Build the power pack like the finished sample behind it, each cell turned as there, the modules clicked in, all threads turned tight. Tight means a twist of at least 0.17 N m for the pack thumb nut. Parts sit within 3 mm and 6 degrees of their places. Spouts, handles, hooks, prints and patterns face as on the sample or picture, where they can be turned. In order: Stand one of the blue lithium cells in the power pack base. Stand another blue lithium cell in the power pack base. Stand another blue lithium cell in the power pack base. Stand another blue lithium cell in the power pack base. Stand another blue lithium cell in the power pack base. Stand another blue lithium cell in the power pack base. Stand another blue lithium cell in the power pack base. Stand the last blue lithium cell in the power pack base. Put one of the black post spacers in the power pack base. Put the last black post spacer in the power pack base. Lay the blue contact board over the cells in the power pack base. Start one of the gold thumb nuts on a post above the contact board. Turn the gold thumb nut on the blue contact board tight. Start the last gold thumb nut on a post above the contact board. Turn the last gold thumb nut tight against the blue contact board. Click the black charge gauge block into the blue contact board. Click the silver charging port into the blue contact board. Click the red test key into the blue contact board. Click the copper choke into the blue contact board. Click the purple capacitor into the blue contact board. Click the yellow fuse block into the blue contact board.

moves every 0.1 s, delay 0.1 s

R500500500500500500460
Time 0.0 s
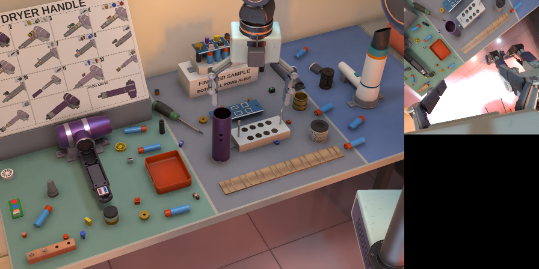C543 R528698480501600499600499501138e607607449

R499500500501498500460
R496501499501495500460
R493507499503491500460
R490516500505486500460
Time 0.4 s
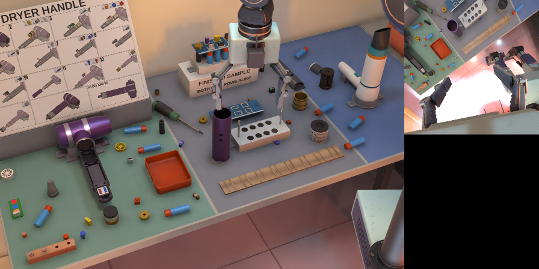C543 R527699480500600501600500506109e606607449

R488522499505483501460
R488524498505482502460
R489523499506482502460
R489522499506482502470
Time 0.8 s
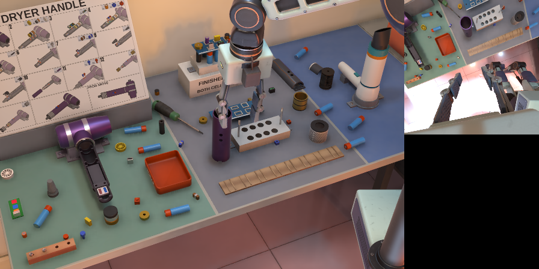C543 R522708480498600508595500531051e603608451

R488523498505482503500
R488523498505483503500
R489523499505483503500
R489523499504483504500
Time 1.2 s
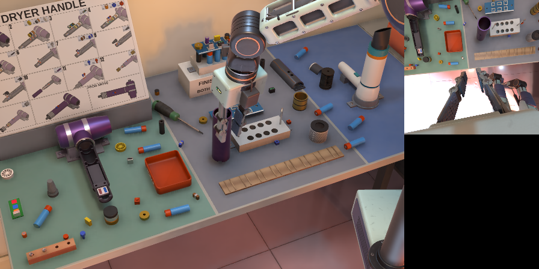C543 R516719479491598515583499555029e600609453

R489523499504482504500
R489523499504482504500
R488523498504482504500
R489523498503483505500
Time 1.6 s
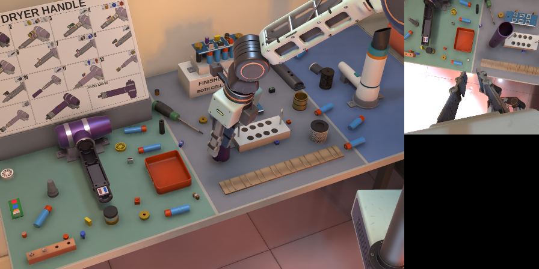C543 R511729479481597517565500576029e598611456

R489523499503483505500
R489523499503483505500
R489523498502482505500
R489524498502482505500
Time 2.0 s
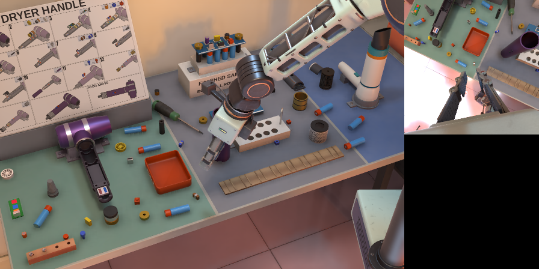C543 R506740478470594514543500590029e594614461

R489523499502483506500
R489523498501482506500
R490523498501482505500
R489523499501483506500
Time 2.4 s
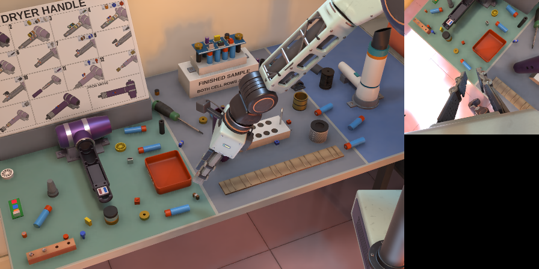C543 R501750477459591506516500599029e590620468

R489523499500483506500
R490524498500482506500
R490524499500482505500
R490524497499482505500
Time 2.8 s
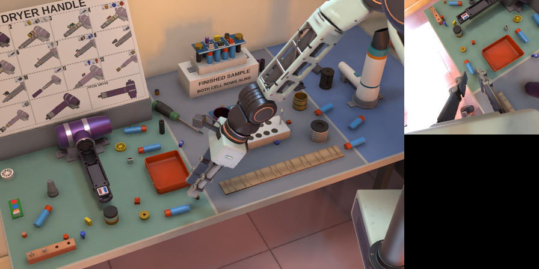C543 R497761476451587495490500599029e586629480

R492523499498484505500
R493519499499488505500
R496513499499492503500
R498508499
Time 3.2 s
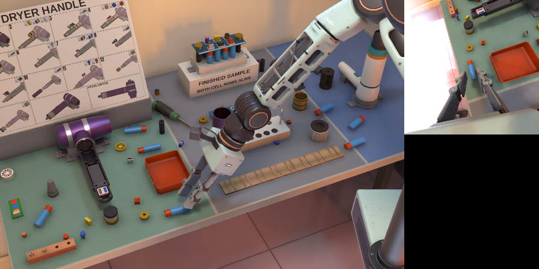C543 R493770476448583482468500595029e590647499

R500504501
hold
hold
hold
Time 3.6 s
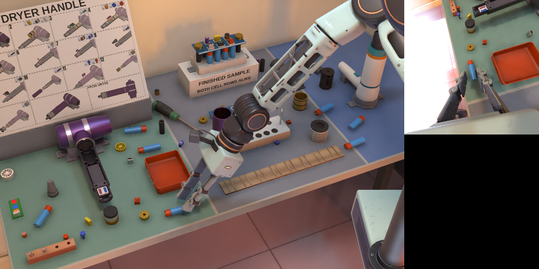C543 R493771476448583481467501594029e591651502

hold
R500506500
R499512501501500501500
R499513501
R499509500
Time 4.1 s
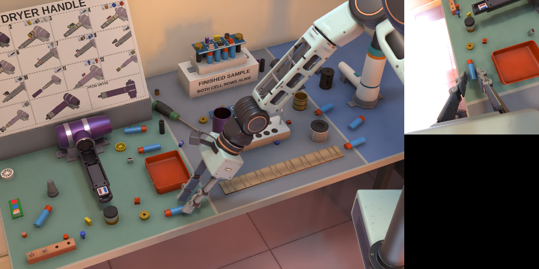C543 R493774476447583481467500594029e589651501

R500506501
hold
hold
hold
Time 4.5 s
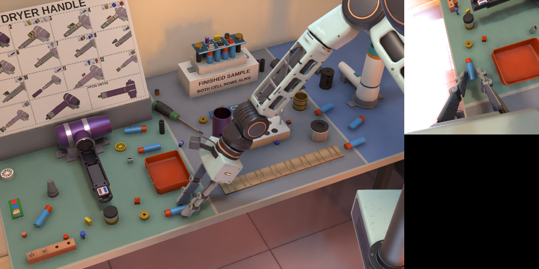C543 R492776476447583482467500594029e587652500

R501500500500500500471
hold
R500500500
hold
hold
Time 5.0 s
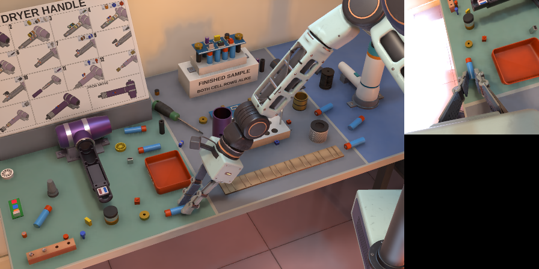C543 R493776476447583482467500594016e587652500

hold
hold
hold
R500495500500499498500
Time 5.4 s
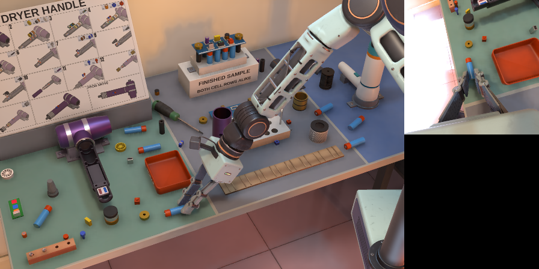C543 R493776476447583482467500594016e587652500

R500485500501498496500
R501474502503496493500
R503465503505493489500
R506459506506491486500e510496502
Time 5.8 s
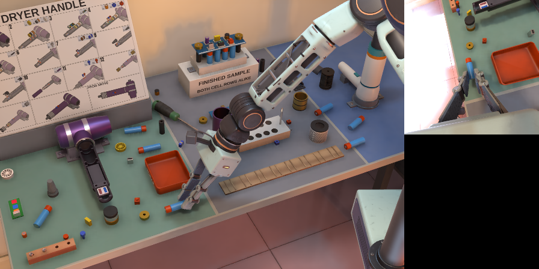C543 R493770476453586482464500593016e592653503

R508459509506490485500
R511461513507490486500
R514464517508490486500
R518468522509490486500
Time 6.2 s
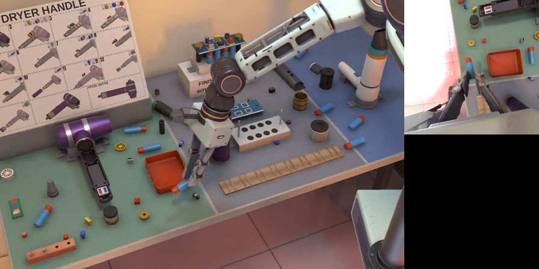C543 R497752481474596486451500587016e594649502

R521472527509491486500
R523478530510491487500
R525483532510490487500
R526487534511490487500
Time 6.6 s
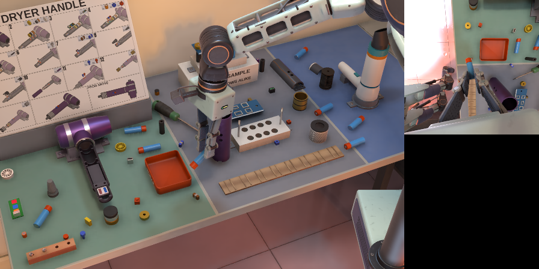C543 R506740492495600497439500579016e593643497

R527491535512491487500e497495495
R527495535512491488500
R528498536512490489500
R528500537513490489500
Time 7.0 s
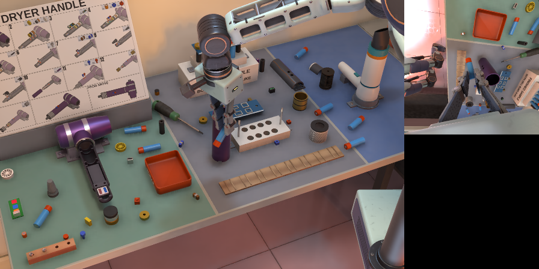C543 R517736507513598514428500569016e592640495

R528501536514491489500
R527503535514490490500
R526504535513490491500e504497499
R526507535513490491500
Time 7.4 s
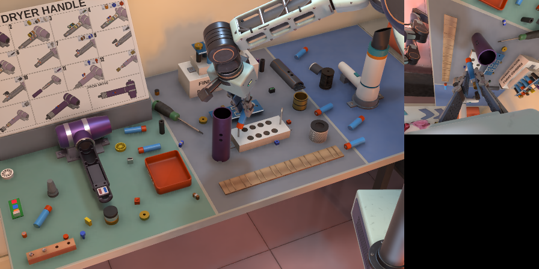C543 R530736522525590535418500557016e593637492

R526511534514491492500
R525515532515491493500
R524521530515490493500
R519527525515490493500e491514508
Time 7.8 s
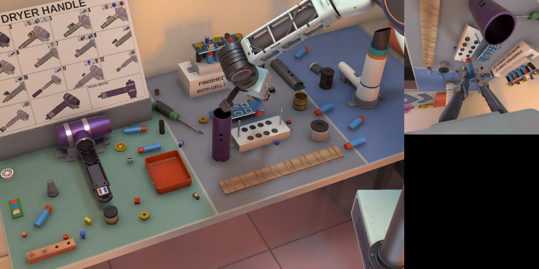C543 R541741538528577557411499545016e594637493

R514534519515490494500
R509534512513492495500
R504528505509494497500
R501519501505497499500
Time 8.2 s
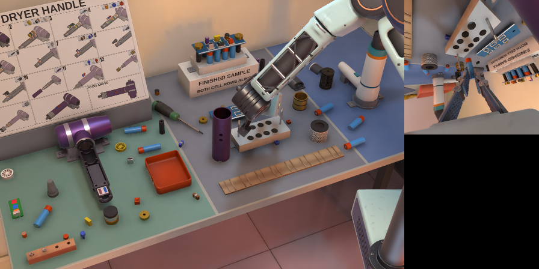C543 R548754547525560576405500532016e587645496

R500510500
R500505500500500500500
hold
hold
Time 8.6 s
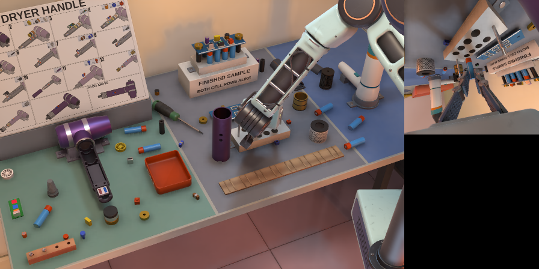C543 R548759547524556579404499529016e584649497

hold
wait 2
R500504499
R501507499
R501506499
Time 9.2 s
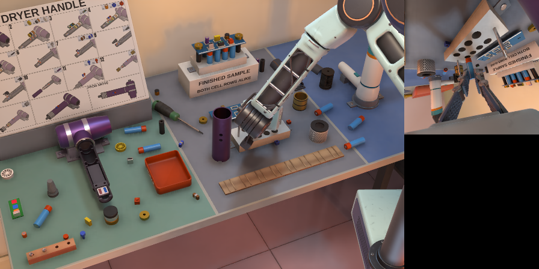C543 R548761547524556579404499529016e584650497

R500503500
R500504500
R500505500
hold
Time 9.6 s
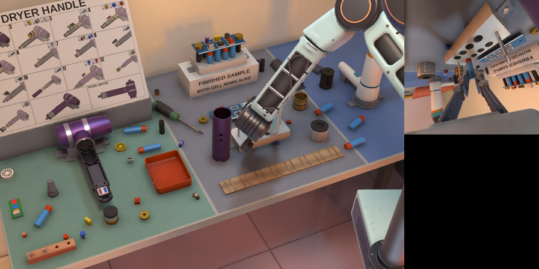C543 R548763547524556579404499529016e583651498

hold
hold
R500503500
R500505500
R500507500
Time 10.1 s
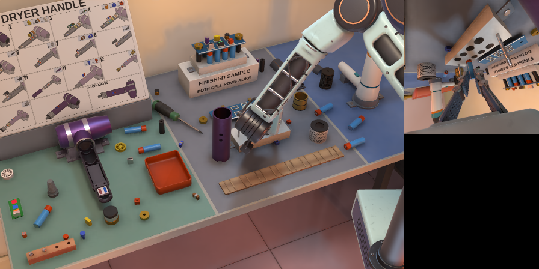C543 R548764547524556579404499529016e582652498

R500507500
R500506500
R500504500
hold
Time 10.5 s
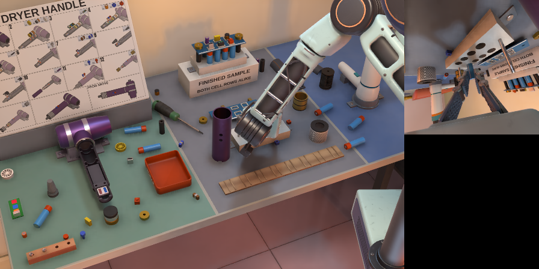C543 R548767547524556579404499529016e581655499

R500502500
hold
hold
R500502500499500501513
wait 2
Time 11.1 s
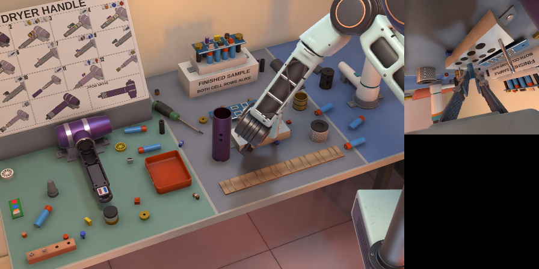C543 R548767547524556579404499529019e581655499

hold
R500494500e504497501
R500483500e508488498
R505470498499503500500e512478493
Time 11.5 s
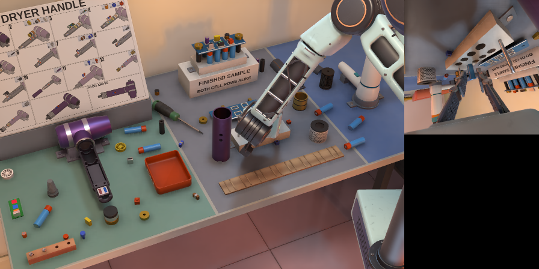C543 R548766547523557579404499529029e582654499

R514460496498509500500e517470490
R528464493497514501500e520471491
R542479489497516501500e521478495
R552493486497517501500e522484498
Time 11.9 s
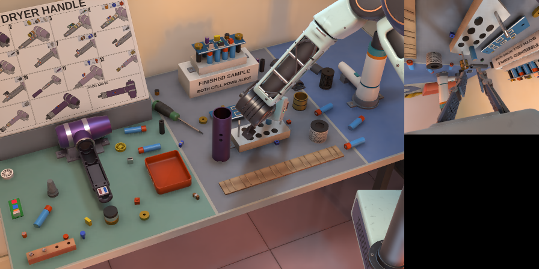C543 R554752545532559574408499540029e589643495

R555499485496518501500e522487500
R556500485496518502500e524488500
R554501485497518502500e524489499
R553505485497518502500e523493501
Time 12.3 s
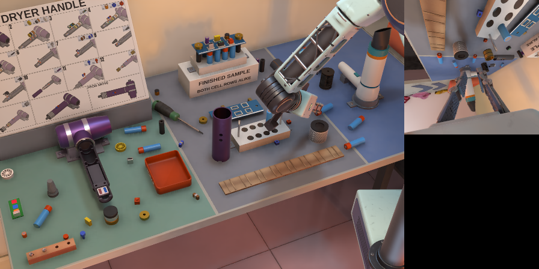C543 R577750539547564561421499562029e600636495

R550513486497518502500e521499506
R540526488497518503500
R527540492497517503500
R514541496498514502500
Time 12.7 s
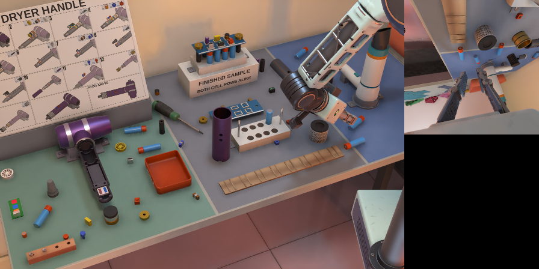C543 R598756532558569544440499580029e608636497

R505531498498510501500
R501519499499506501500
R500510500
R500504500
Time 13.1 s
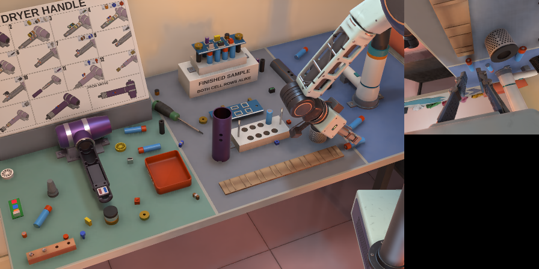C543 R602770531563571532454501589029e607646505

hold
hold
hold
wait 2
R500504500
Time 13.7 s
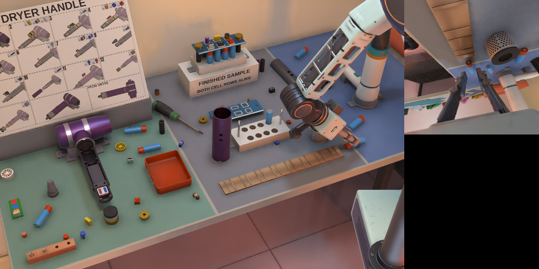C543 R602771531563571532454500589029e606647505

R500509500
R500512500
R500512500e498511506
R499510500e499510505
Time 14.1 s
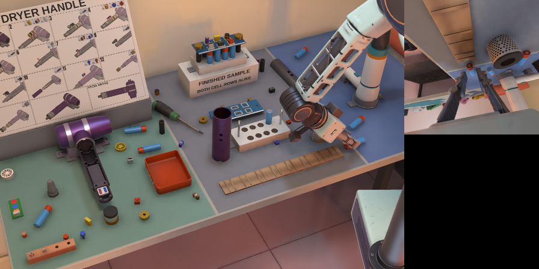C543 R602774531563571532454500589029e605650506

R499507501
R500504500
hold
hold
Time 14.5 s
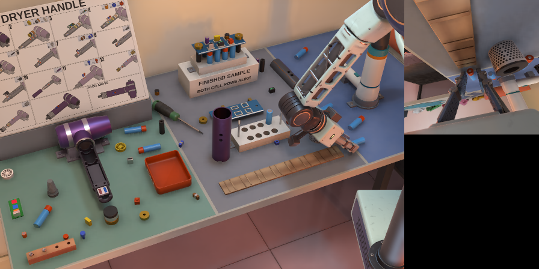C543 R602777531563571532454500589029e605653508

R500500500500499500471
hold
hold
hold
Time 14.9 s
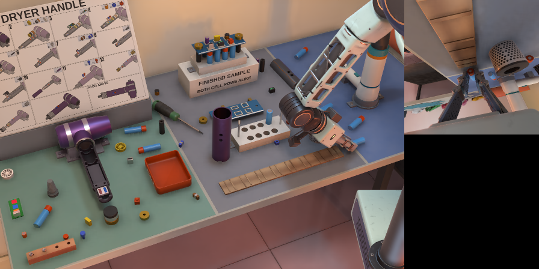C543 R602777531563571533454500589017e605653508

hold
hold
R500498500
R500492500499501502500
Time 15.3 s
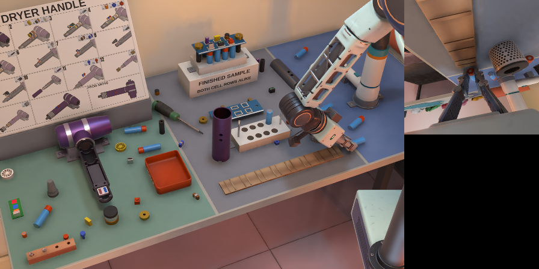C543 R602777531563571533454500589016e605653508

R499485499498502505500
R497479499495503509500
R495475499493504513500
R491474500493505516500e539471485
